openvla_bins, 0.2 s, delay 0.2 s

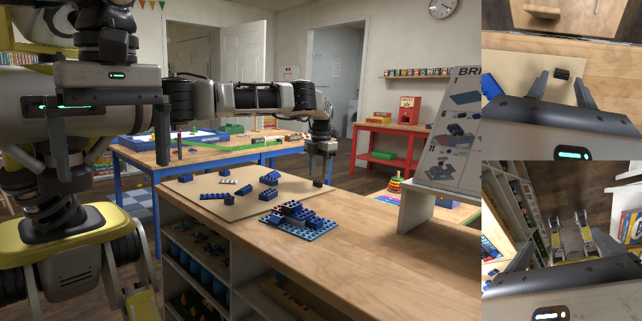R -156 3 397, -1 97 23, -78 14 -61, 110. L 267 48 1080, 0 97 23, 50 20 -84, 50. Base. Camera 1144, 1 -97 -23

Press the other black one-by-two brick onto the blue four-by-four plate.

128 128 128 128 128 128 255 128 131 129 128 128 128 117 128 128 128
